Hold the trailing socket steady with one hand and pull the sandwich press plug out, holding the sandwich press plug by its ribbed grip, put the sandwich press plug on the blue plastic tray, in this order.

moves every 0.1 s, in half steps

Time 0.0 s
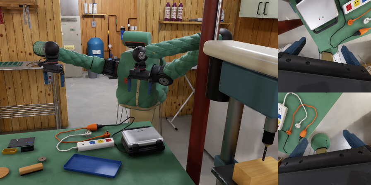C519 R376609593500600500407500536110e318572703 L504610572500600500407500536110e623533609

R502498501 L502498501500500500494
L512494510500502500500
L526490525500506500481
L549486544500510500500
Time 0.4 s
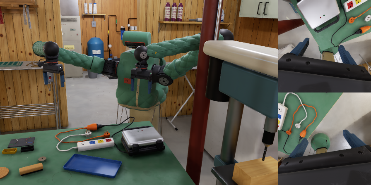C519 R376609592500600500407500536110e318572703 L507609575500600500408500539091e626534611

L568482559500516500488
L578478566500518500500e578546534
R503496503 L583478569500518500487
L581480568500518500500
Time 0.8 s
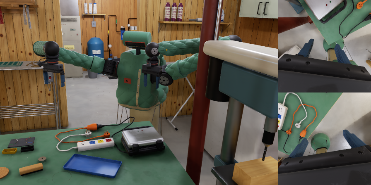C519 R376609593500600500407500536110e318572704 L524605589500600499413500550066e644543620

L580478570501518498490
L578478568501518498500e570570538
L578478568501518498500e568580534
L578478568501518498500e565584534
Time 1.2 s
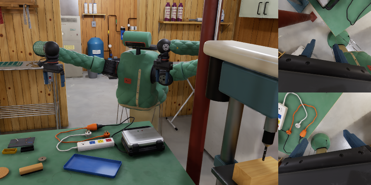C519 R376609593500600500407500536110e318572703 L540601603500600499421500561056e661559630

L580478570501518498500e558588533
L574480564501518498500
L563482555501516498500
L548484543501510498500
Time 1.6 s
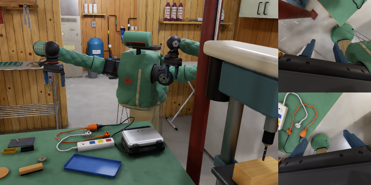C519 R376609593500600500407500536110e318572703 L555598615499600499429500570056e672578637

L533488533501508498500
L519492521
R497498503
hold
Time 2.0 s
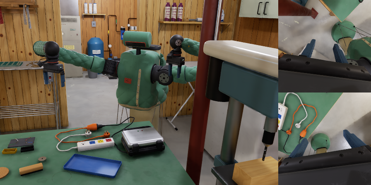C519 R376609592500600500407500536110e318572703 L558597618500600500431500572056e675585638

L500496503
hold
R500494503
R500490503e502494491 L499490504e497486495
R499484502e502486491 L499482504e497478495
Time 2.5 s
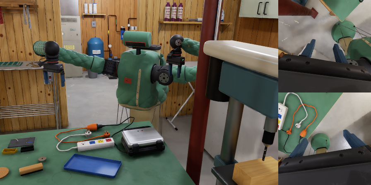C519 R376608592500600500407500536110e318571703 L559596618500600500431500572056e675584638

R497476503e501478493 L499474504e497470497
R499468504e501472493 L499468502e497464497
R499460504e502464491 L499460502e495456496
R500454503e502458491 L500454503e495450496
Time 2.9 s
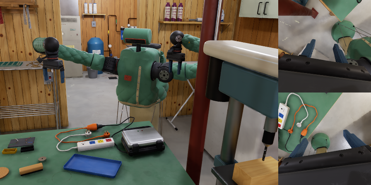C519 R376602593500600500407500536110e318565703 L559590618500600500431500572056e675578638

R499450502e502456491 L499448504e497446497
R499442502e503454490 L499442504e494440498
R497444503e502456491 L497444503e495442496
R499448504e502456491 L497448503e497446497
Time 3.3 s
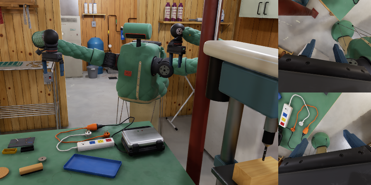C519 R376591592500600500407500536110e318555703 L559579618500600500431500572056e675568638

R500454503e502458491 L500454503e497450497
R500454503e502458491 L500456503e497450497
R499454502e502458491 L499454504e497450497
R497458503e502462491 L499456504e495452496
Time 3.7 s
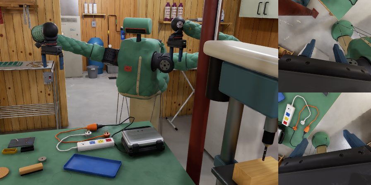C519 R376582592500600500407500536110e318546703 L559570618500600500431500572056e675559638

R499454504e502460491 L499452504e497450497
R499456504e502460491 L497456503e497450497
R500456503e502460491 L497456503e497452497
R500462503e502464491 L500462503e498456496
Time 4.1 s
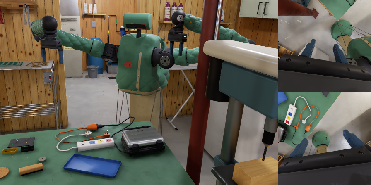C519 R376573592500600500407500536110e318537703 L558561618500600500431500572056e675550638

R499458502e502462491 L500458503e498454496
R497456503e502460491 L499454504e495450496
R499454504e502460491 L499454504e495450496
R499458504e502462491 L499458504e497452497
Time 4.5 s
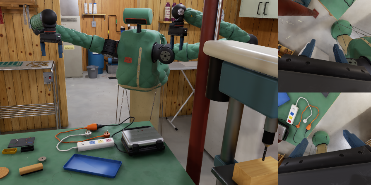C519 R376565592500600500407500536110e318529703 L559552618500600500431500572056e675541638

R499458504e502462491 L499458504e497452497
R497458503e502462491 L499458504e495452496
R499458502e502462491 L499458502e497454495
R500458503e502462488 L499458502e497454495
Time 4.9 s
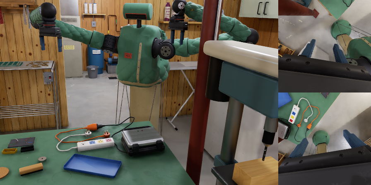C519 R376556592500600500407500536110e318520703 L559544618500600500431500572056e675533638

R500456503e502458491 L499454504e497450497
R499456504e502460491 L499454504e497450497
R499458504e502464491 L499458504e495454496
R499460504e501464490 L499460504e495454496
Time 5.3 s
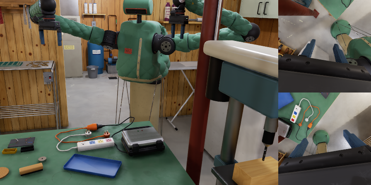C519 R376548592500600500407500536110e318512703 L559536618500600500431500572056e675524638

R497456503e502460488 L499456504e497450497
R497454503e502458491 L499454504e497448497
R499456504e503460490 L499456504e495450496
R499458504e503462490 L499456504e495452496
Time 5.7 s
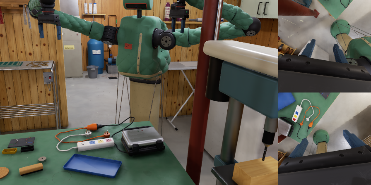C519 R376539592500600500407500536110e318503703 L559527618500600500431500572056e675516638

R500458503e502462488 L497456503e495452496
R499458502e502462488 L497458503e495452496
R499458504e502462488 L499458504e495452496
R499458504e502462491 L500458503e497452497
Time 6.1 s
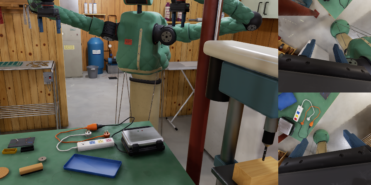C519 R376531592500600500407500536110e318495703 L558519618500600500431500572056e675507638

R499458504e503460490 L499458504e497452497
R499462504e502462488 L499460504e497454495
R499468504e501464490 L499466504e498458493
R497476503e501472490 L499476504e497466495
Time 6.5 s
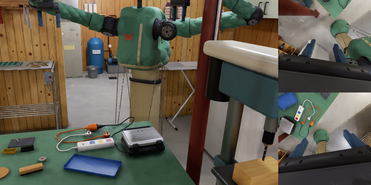C519 R376523592500600500407500536110e318486703 L559511618500600500431500572056e675500638

R497484503e503482490 L499484504
Re503496490
hold
hold
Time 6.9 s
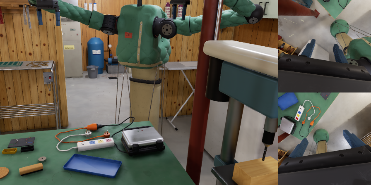C519 R376522592500600500407500536110e318484704 L559510618500600500431500572056e675498638

hold
hold
L499500502
L498506496500500503500
L496512492502500504500
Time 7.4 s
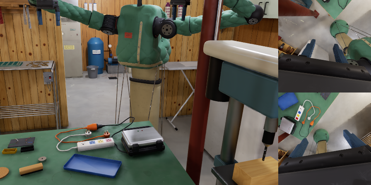C519 R376522592500600500407500536110e318484704 L558511617499600500431499572056e675499638

L496518486502498504500
L495528481502498507500e502510501
L494536476502498510500
L492542475501498511500
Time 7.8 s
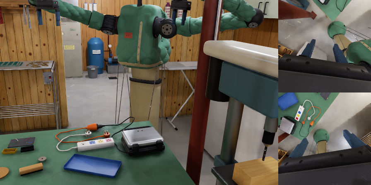C519 R376522592500600500407500536110e318484704 L557518612493600502430494571056e676504638

L492550472503498513500e501532498
L490558468503500513500
L487564466503500513500
L484574466503500515500
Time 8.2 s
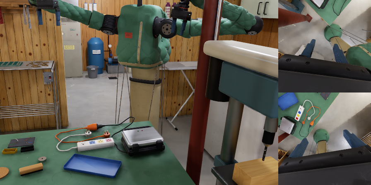C519 R376521592500600500407500536110e318484704 L555531604484599505430485570056e678515638

L480580468503500515500
L476586469503500515500
Re502502488 L472590474501502517500e498548496
L467596477501504517500e498560493
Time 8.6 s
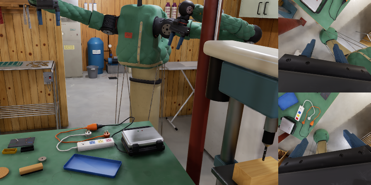C519 R376521592500600500407500536110e318484704 L550550597473596508433476570056e678528638

L461602481500504518500e492566491
L456610487500506518500e489564491
L454608496500506516500e488556490
L451604503500508516500e485554487
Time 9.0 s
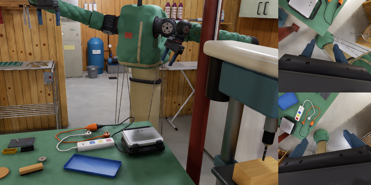C519 R376521592500600500407500536110e318484704 L540573594462592510440467573056e676545636

R499498504 L446604512499510517500e482562487
L441600518497510516500e477576484
L435598524497510516500e471586481
L435588531497512516500e467588483
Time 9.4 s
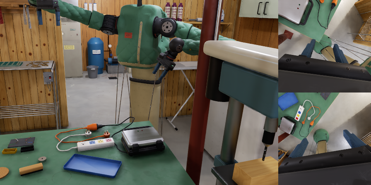C519 R376521592500600500407500536110e318484704 L527595598452587513450461578056e672557634

L431586539497514516500e467586483
L433578543497512516500e464578483
L436570545497512516500e463572485
L438562550496514515500e463566485
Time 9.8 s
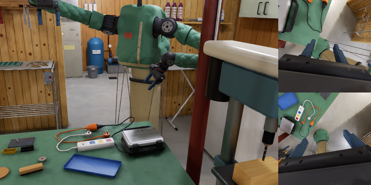C519 R376522592500600500407500536110e318484704 L513611606444581517463457583056e666571631

L439556551497514513500e464560483
L444548552497512513500e463554485
L450540547497510510500e469546484
L456536546497510510500e469542487
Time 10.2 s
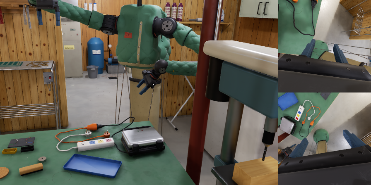C519 R376522592500600500407500536110e318484704 L502622616439577520474457586056e660581629

L462528542498510509500e473536488
L469522537498508509500e476530491
L476516532498506506500e479526490
L482512524499506504500e482520490
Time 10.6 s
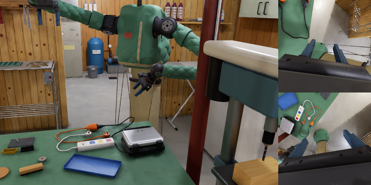C519 R376522592500600500407500536110e318484704 L496627623436574523481457588056e656587628

L489506517e486514491
L495502509499502502500
hold
L500498503
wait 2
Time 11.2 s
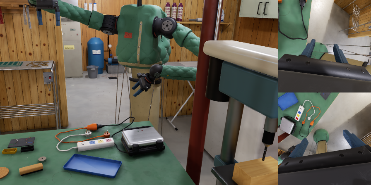C519 R376522592500600500407500536110e318484704 L494628625436573523483457589056e655588627

hold
hold
L502496504
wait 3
R507518501501504498500 L491500498
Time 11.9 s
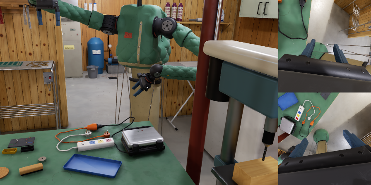C519 R376522592500600500407500536110e318484704 L495627625436573523483457589056e655588627

R516542500503508497493 L484506492497498497500
R523570498505512494500 L474512484494498495500
R528588498506514492488e500526472 L468514479492498494500
R531598497508516491500 L463514479492498494500
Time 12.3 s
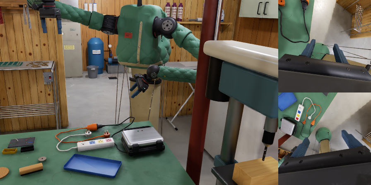C519 R380535592504600504410502543098e317489700 L490630622438576520481460590056e649595625

R533596499508516491496 L464514480492498494500
R534600500508518491500e502540463 L465514479492498494500
R534596500508518491495e505534463 L467514477491498495500
R535596498508516491500 L464516478491498495500
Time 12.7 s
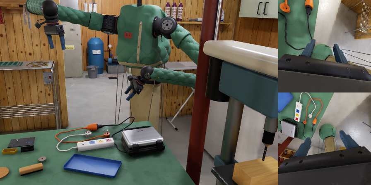C519 R387556590511599509416505555089e317496695 L482633617441579515478466592056e639603621

R537598497508516491495 L464516478492498494500
R535598495506518492500 L465514476492498494500
R532598496506518492496e509544458 L465514476492498494500
R534600497508518491500e512544455 L464514478491498495500
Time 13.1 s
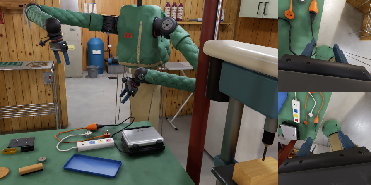C519 R394578589518598513424506565080e317505689 L474637611444582510476472593056e629609617

R534596497508516491495e511544459 L465516479491496495500
R534594497506516492500 L467516480492496494500
R535596498506518492495 L465516479492498494500
R535594495508518491500 L467514477492498494500
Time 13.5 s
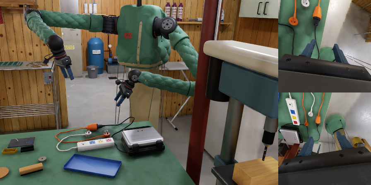C519 R401599588526595516433506574070e319514682 L466641606448585505473478594056e619614614

R534598497508516491500e516556459 L467518477491498495500
R535598495506516492500e520556457 L467520480491498495500e469516490
R534596494506518492500e521558460 L470522483492498494500e453514487
R534594494506518492500e522562461 L472524484491498492500e469510490
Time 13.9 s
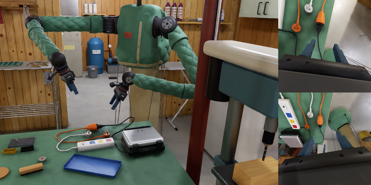C519 R408620586534592518443505582070e322525675 L459645602451587499471485594056e611617611

R535598495508516491497e524568462 L473530483491498492500e454520490
R537594497506516492497e525568464 L473530485492498494500e457520492
R540600499506518492497e527572465 L475534487492496494500
R543594502506518492500e528566466 L478532486491496495500
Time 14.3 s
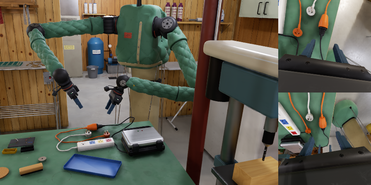C519 R415641585541589518454503589067e326538669 L453653598455589493469492595056e602621610

R543590508508518491500 L481536489491498495500
R542578509506514492500 L484532494494498495500
R538562511505512494500 L488526495494498495500
R531546510503510497500 L493520496
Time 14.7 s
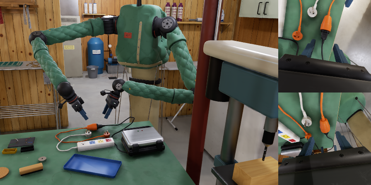C519 R424658586548586518464501593067e330550665 L450660596459590488467498594056e597624611

R521530510501508498500 L496514499497500497500
R512514505 L499506502
hold
R502498501500500500500
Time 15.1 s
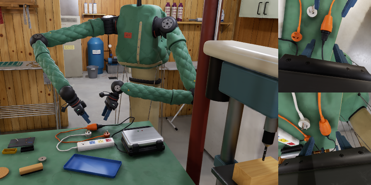C519 R426663587550585517467500594067e331553665 L449662596460591487467499594056e596625611

R502496501
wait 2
R503496503
R505494504
hold
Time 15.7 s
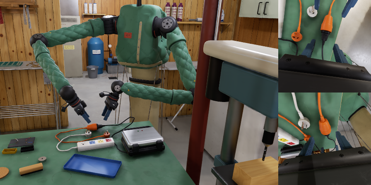C519 R427662588550585517467500594067e331553665 L449662596460591487467499594056e596625611

hold
hold
R514522509 L488524498
R527548515e522532480 L477550496
R533558517 L474560497
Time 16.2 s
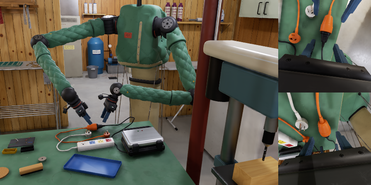C519 R429667589550585517467500594067e332556664 L446667595460591487467499594056e594627612

R529546512 L478550495
R524538512 L483542496
R522530511 L486534498
R515520507 L490522499
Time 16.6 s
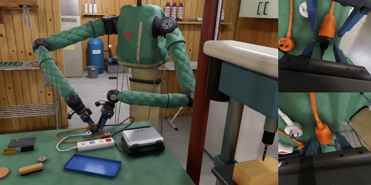C519 R434676591550585517467500594067e336561661 L442677594460591487467499594056e589630614

R513514506 L494516500
R507506504
hold
hold
R502496501500500500460 L502498501
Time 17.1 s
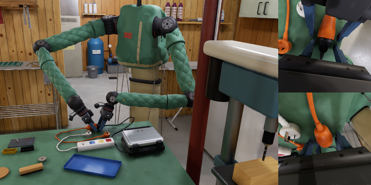C519 R436679592550585517467500594067e337563661 L441680594460591487467499594056e588631615

R502496501500500500460
R502498501500500500460
R500498503500500500460
R502498501500500500460
